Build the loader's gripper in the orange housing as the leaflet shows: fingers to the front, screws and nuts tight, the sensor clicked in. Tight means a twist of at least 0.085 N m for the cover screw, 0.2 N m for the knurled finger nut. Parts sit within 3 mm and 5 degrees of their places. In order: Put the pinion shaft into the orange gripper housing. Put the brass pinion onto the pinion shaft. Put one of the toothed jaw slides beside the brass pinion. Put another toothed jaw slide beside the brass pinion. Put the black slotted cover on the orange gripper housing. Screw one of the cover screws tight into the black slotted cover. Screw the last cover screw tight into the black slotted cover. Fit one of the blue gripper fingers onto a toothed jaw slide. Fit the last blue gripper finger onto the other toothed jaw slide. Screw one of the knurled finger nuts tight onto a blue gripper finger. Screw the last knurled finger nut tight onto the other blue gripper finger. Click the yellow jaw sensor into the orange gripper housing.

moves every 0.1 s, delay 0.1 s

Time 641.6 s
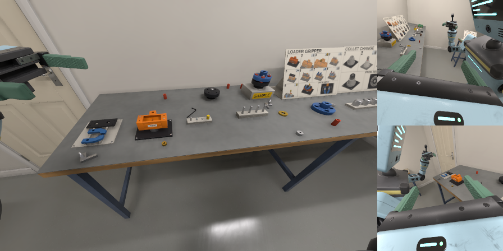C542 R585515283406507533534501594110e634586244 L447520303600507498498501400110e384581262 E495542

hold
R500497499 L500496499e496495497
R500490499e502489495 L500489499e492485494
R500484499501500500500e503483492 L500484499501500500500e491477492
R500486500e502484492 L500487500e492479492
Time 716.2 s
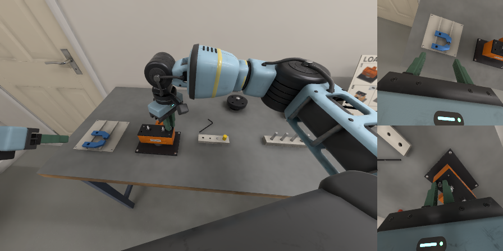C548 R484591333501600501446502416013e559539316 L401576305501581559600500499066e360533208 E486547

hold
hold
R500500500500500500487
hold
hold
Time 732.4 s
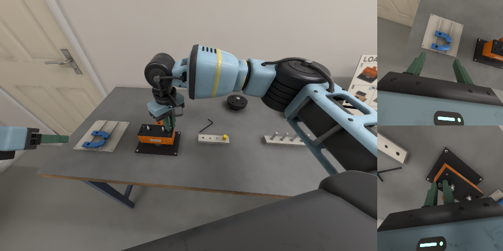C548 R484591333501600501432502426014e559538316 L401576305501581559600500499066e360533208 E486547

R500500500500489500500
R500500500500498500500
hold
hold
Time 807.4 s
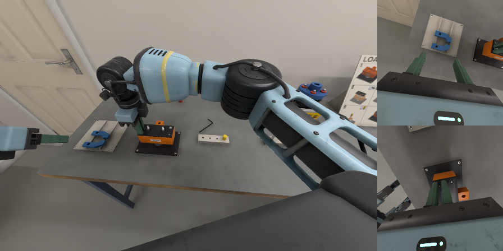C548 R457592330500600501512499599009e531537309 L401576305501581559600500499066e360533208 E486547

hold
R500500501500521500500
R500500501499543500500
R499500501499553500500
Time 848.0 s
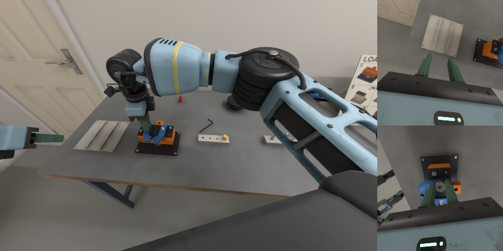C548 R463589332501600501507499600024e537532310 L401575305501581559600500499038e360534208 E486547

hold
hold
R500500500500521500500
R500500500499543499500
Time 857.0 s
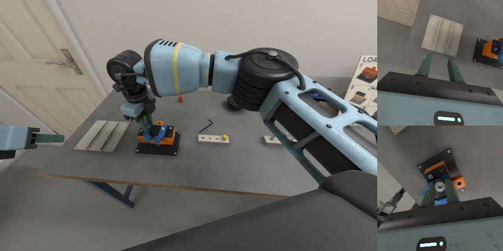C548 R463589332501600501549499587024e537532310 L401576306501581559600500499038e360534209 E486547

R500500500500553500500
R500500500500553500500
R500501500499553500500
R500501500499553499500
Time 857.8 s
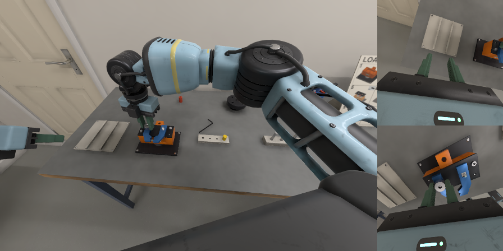C548 R463589332501600501588500452023e536528309 L401575306501581559600500499038e360534208 E486547

R500501500499552500500
R500501500499549499500
R500500500500531499500
R500500500500512500500
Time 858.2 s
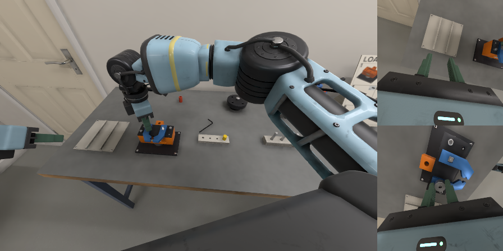C548 R463589332501600501539500408023e536527309 L401575305501581559600500499038e360534208 E486547

hold
hold
R500500500500499500510
R500500500500499500507
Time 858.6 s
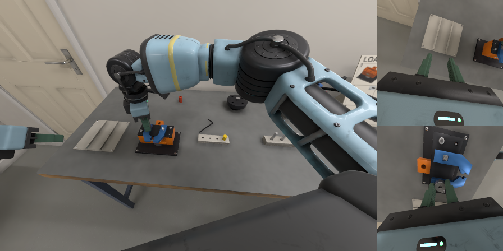C548 R463589332500600501530501404024e536526309 L401575305501581559600500499038e360534208 E486547

R500500500500500500500
hold
R500500500500497500500
R500500500500478500500
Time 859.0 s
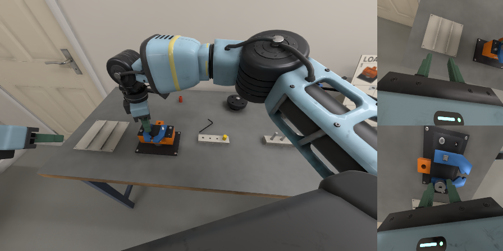C548 R463589332500600501530501405030e536526309 L401575305501581559600500499038e360534208 E486547

R500500500500459500500
R500500500500449500500
R500500500500447501500
R500500501500447501500
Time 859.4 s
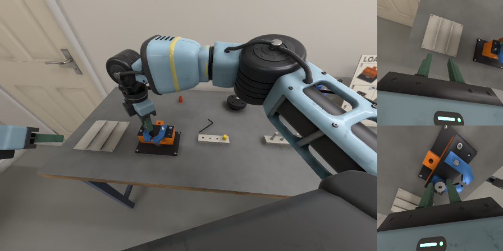C548 R463589332501600501572500431030e536528309 L401575305501581559600500499038e360534208 E486547

R500500500501448501500
R500500500501448501500e499501501
R500501500500447500500
R500500500500447500500
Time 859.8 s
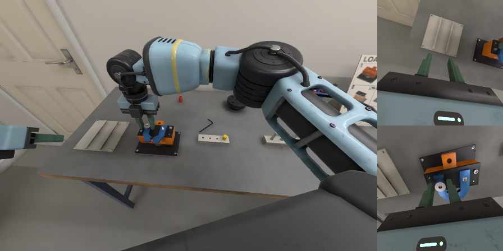C548 R463589332501600501599499511030e536530310 L401575305501581559600500499038e360534208 E486547

R500500500500447501500
R500500501501448501500
R500500500501448501500
R500500499500447500500
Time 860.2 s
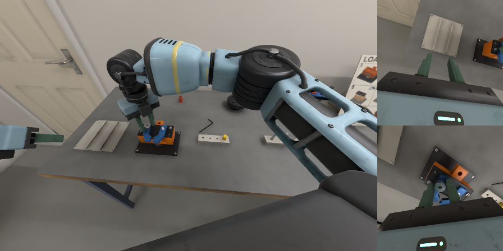C548 R463589332501600501563499578030e537532310 L401575305501581559600500499038e360534208 E486547

R500500500500451500500
R500500500500469500500
hold
R500500500500498500500
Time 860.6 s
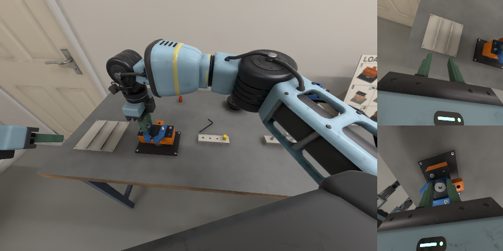C548 R463589332501600501511499599030e537533310 L401575305501581559600500499038e360534208 E486547

hold
hold
R500500500500479501500
R500500500500457501500
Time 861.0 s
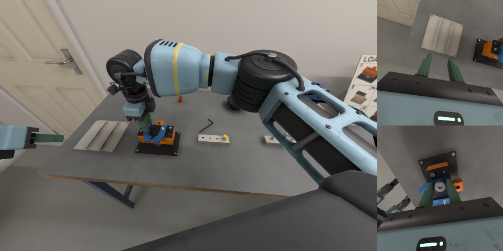C548 R463589332501600501508499600030e537534310 L401575305501581559600500499038e360534208 E486547

R500500500501448500500
R500500500501448500500
R500500500500447500500e499501500
R501500500500447500500
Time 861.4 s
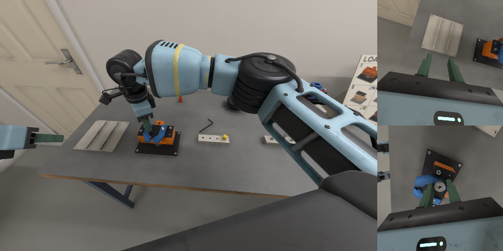C548 R463589332501600501445499583030e537535311 L401575305501581559600500499038e360534208 E486547

R500500500500447501500
R500501500500448501500
R500501500500448500500
R500500500501447500500
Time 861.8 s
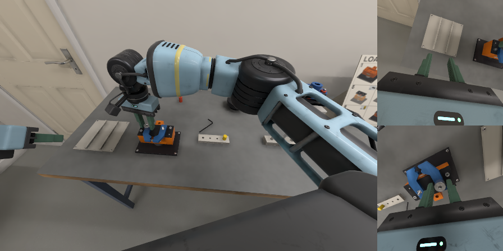C548 R463589332500600501402500521030e537536311 L401575305501581559600500499038e360534208 E486547

R500500500501447501500
R500500500500447500500
R500500500500448500500
R499500500500451500500e499498499
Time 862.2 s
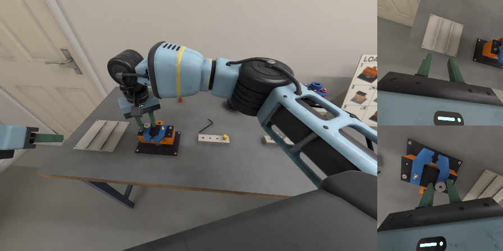C548 R463589332501600501422501438030e537537311 L401575305501581559600500499038e360534208 E486547

R500500500500469500500
R500500500500488500500
hold
R500500500
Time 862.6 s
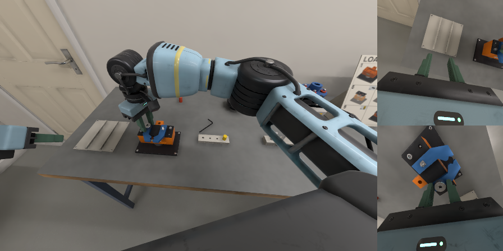C548 R463589332501600500450501413030e537537311 L401575305501581559600500499038e360534208 E486547

R500500500500501500469
hold
hold
hold
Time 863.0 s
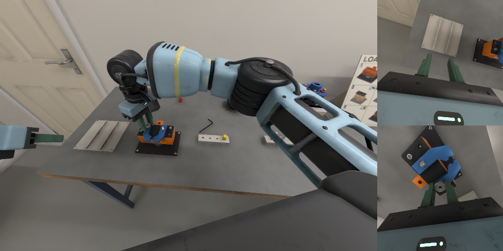C548 R463589332501600500450501414024e537537311 L401575305501581559600500499038e360534208 E486547

R500500500500503500500
R500500500500521500500
R500500500500541500500
R500500500500551500500
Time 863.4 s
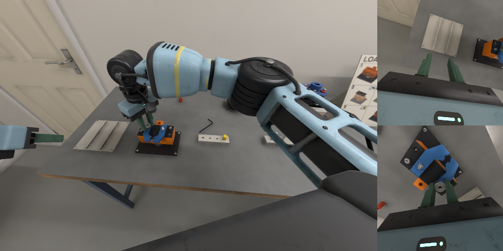C548 R463589332501600501426501433024e537537311 L401575305501581559600500499038e360534208 E486547

R500500500500553500500
R500500500499553500500
R500500500499553500500
R500500500499552499500
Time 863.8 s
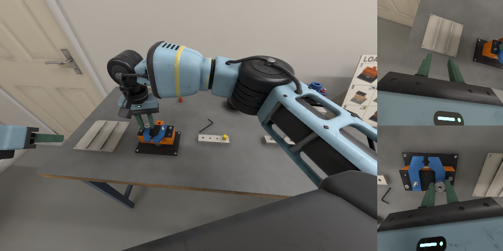C548 R463589332500600501400500504024e537536311 L401575305501581559600500499038e360534208 E486547

R500500500500552499500
R500500500500553500500
R500500500500553500500
R500500500499553500500
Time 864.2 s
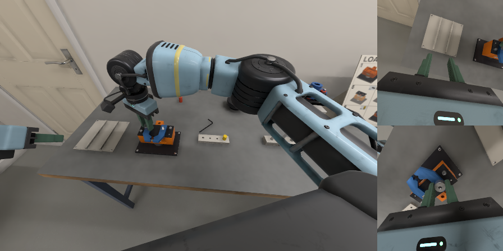C548 R463589332501600501432500573024e537535311 L401575305501581559600500499038e360534208 E486547

R499500500499553500500e499494499
R499500500500553500500
R500500500500549499500
R500500500500531500500
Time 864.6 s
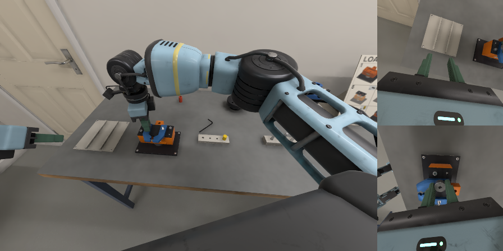C548 R463589332501600501501499600023e537533310 L401575305501581559600500499038e360534208 E486547

hold
hold
hold
R500500500500522500500
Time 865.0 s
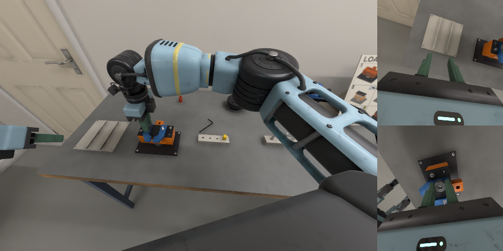C548 R463589332501600501511499599023e537533310 L401575305501581559600500499038e360534208 E486547

R500500500499543500500
R500500500499552500500
R499500500499553499500
R500500500500553499500
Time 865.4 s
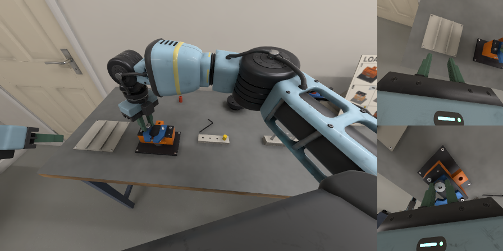C548 R463589332500600501565499576023e537532310 L401575305501581559600500499038e360534208 E486547

R500500500500552500500
R500500500500552500500
R500500500499553499500
R500500500499553499500
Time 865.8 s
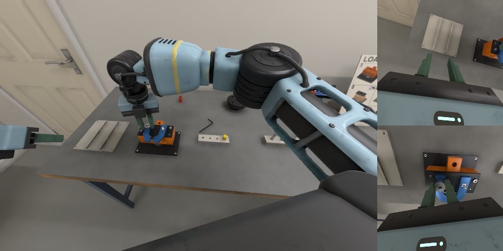C548 R463589332501600501600499499023e536530310 L401575305501581559600500499038e360534208 E486547

R500500500500553500500
R500500500500553500500e499493499
R500500500500552499500
R500500500500552499500 L500500500
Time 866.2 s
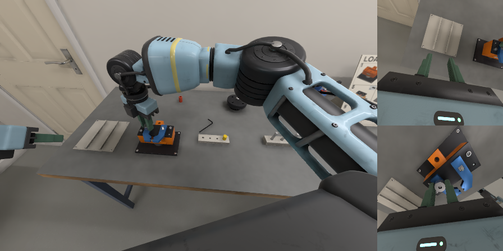C548 R463589332501600501577500436023e536528309 L401575305501581559600500499038e360534208 E486547

R500500500500549500500
R500500500500531500500
R500500500500512500500
hold
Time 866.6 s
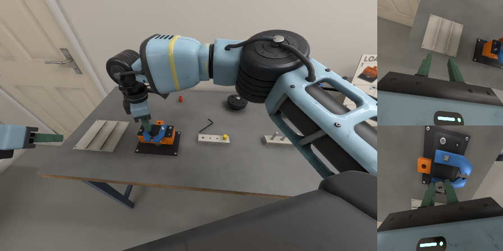C548 R463589332501600501530501405023e536526309 L401575305501581559600500499038e360534208 E486547

hold
R500500500499500500510
R500500500499500500507
hold
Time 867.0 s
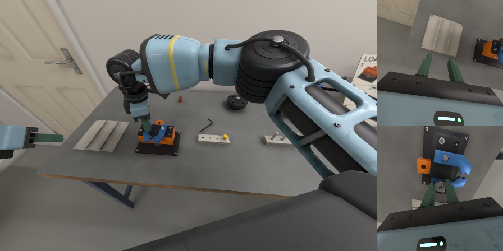C548 R463589332501600500530500405033e536526309 L401575305501581559600500499038e360534208 E486547

hold
R500500500501496500500
R500500500501478500500
R500500500500459501500
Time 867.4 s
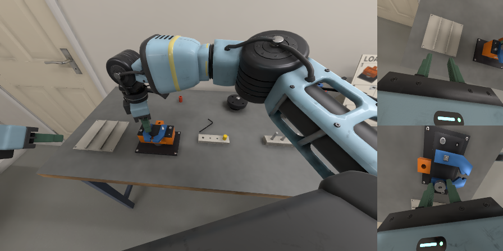C548 R463589332501600501542501409030e536527309 L401575305501581559600500499038e360534208 E486547

R500500500500449501500
R500500500500447500500
R500500500500447500500
R500500500500448501500
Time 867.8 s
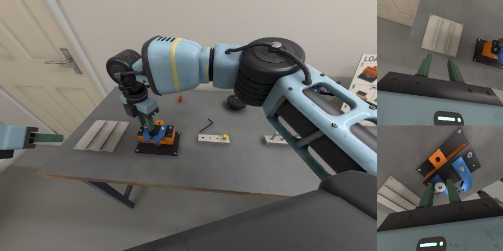C548 R463589332501600500589499455030e536529309 L401575305501581559600500499038e360534208 E486547

R500500501501448501500e501502501
R500500500501447501500
R500500500500447500500
R501500500500448500500
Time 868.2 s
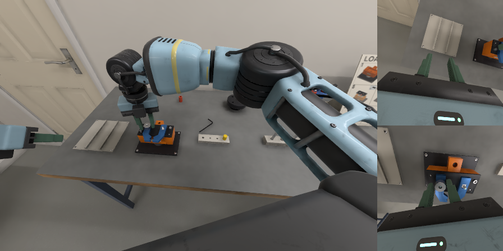C548 R463589332501600501592499540030e537531310 L401575305501581559600500499038e360534208 E486547

R500500500500448501500
R500500500500447501500
R500500500501447501500
R500500500501451501500
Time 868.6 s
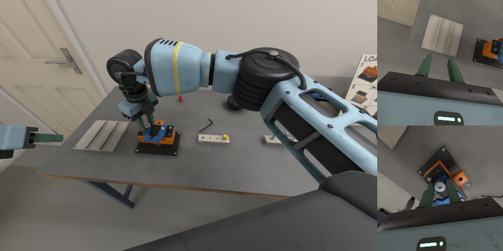C548 R463589332500600501538499593030e537533310 L401575305501581559600500499038e360534208 E486547

R500500500500469500500
hold
R500500500500498500500
R500500500
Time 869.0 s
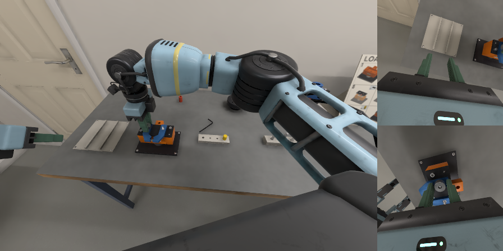C548 R464589332501600501510499599030e537534310 L401575305501581559600500499038e360534208 E486547

hold
R500500500500497500500
R500500500500479500500e500496499
R500500500500459500500
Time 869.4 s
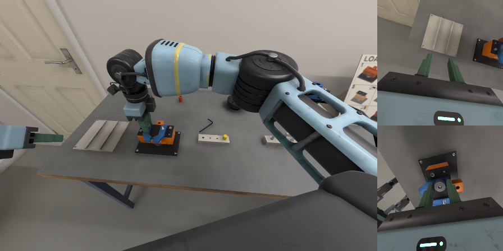C548 R464589332501600501505499600030e537534310 L401575305501581559600500499038e360534208 E486547

R500499500501449501500
R500501500500448501500
R500500500500448500500
R500500500500447500500
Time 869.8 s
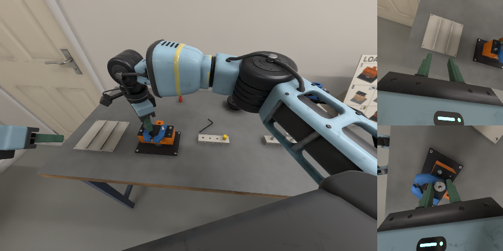C548 R464589332500600501437500578030e537534311 L401575305501581559600500499038e360534208 E486547

R500500500501447501500
R500500500501447501500
R500500500500447500500
R500500500500448500500
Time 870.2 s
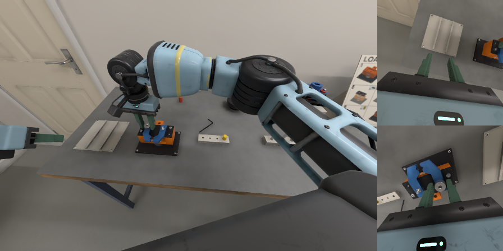C548 R463589332500600501401500510030e537536311 L401575305501581559600500499038e360534208 E486547

R500500500501448500500
R500500500501447500500
R500500500500447500500
R500501500500451500500
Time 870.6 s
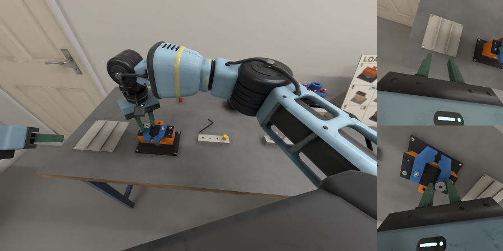C548 R464589332501600501428501430030e537537311 L401575305501581559600500499038e360534208 E486547

R500501500500469500500
R500500500
R500499500500498500500
hold
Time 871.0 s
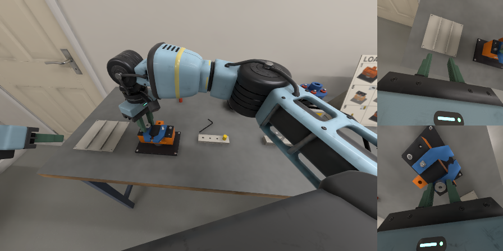C548 R464589332501600501450501413030e537538311 L401575305501581559600500499038e360534208 E486547

hold
R500500500500501500469
hold
hold
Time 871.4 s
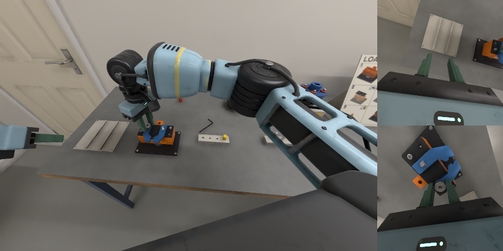C548 R464589332501600501450501413024e537538311 L401575305501581559600500499038e360534208 E486547

hold
R500500500500503500500
R500500500500521500500
R500500500500541500500e500496500
R500500500500551500500
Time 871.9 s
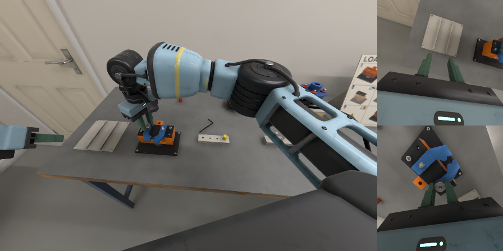C548 R464589332501600501440501420024e537538311 L401575305501581559600500499038e360534208 E486547

R500500500499553500500
R499500500499553500500
R499500500500553500500
R500500500500552499500
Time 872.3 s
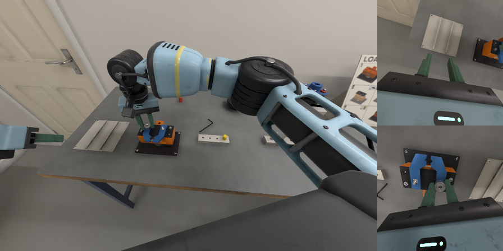C548 R463589332501600501400501494024e537536311 L401575305501581559600500499038e360534208 E486547

R500500500499552500500
R499500500499553500500
R499500500500553500500
R499500500500553500500e500493499
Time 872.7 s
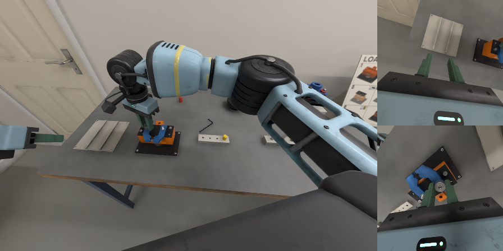C548 R463589332501600501425500566024e537535311 L401575305501581559600500499038e360534208 E486547

R499500500499553500500
R499500500499552500500
R499500500499549500500
R499500500499531500500
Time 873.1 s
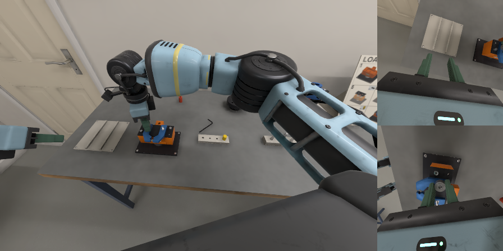C548 R463589332500600501483499599024e537534311 L401575306501581559600500499038e360534209 E486547

R499500500499512500500
hold
hold
R499500500500521500500
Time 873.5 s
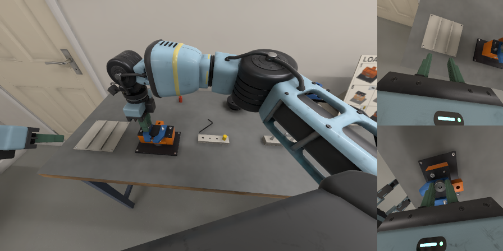C548 R463589332501600501511499599024e537533310 L401575306501581559600500499038e360534209 E486547

R499500500499542500500
R499500500499551500500
R499500500499553500500
R499500501499553500500
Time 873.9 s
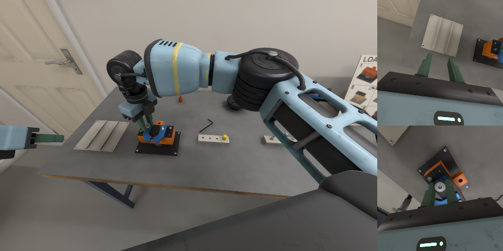C548 R463589332501600501564499576024e537532310 L401575306501581559600500499038e360534209 E486547

R499500501499553500500
R500500500499554499500
R500500499499553500500
R500500499500554500500
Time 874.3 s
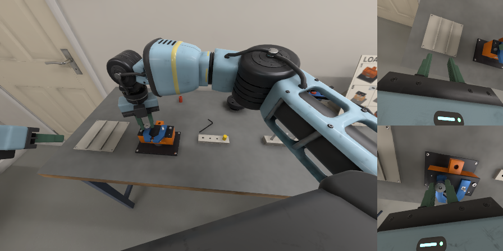C548 R463589332501600501598499519024e536531310 L401575306501581559600500499038e360534208 E486547

R500500499500554500500e499492499
R500500500499553500500
R500500500499554500500
R500500500500554499500
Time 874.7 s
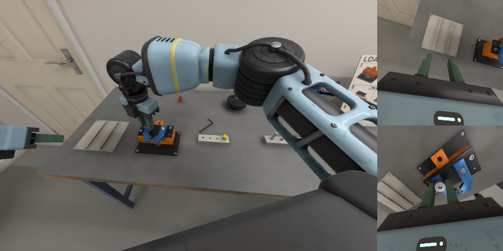C548 R463589332500600501578500437024e537528309 L401575305501581559600500499038e360534208 E486547

R500500500500550499500
R500500500500532500500
R500500500499512500500
hold
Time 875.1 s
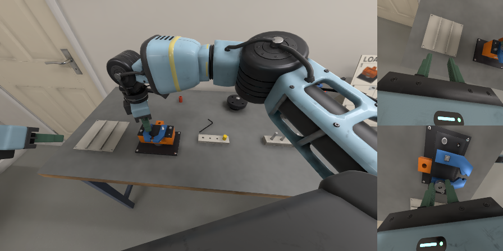C548 R463589332500600501531501405024e536527309 L401575305501581559600500499038e360534208 E486547

hold
R500500500500500500518
hold
hold
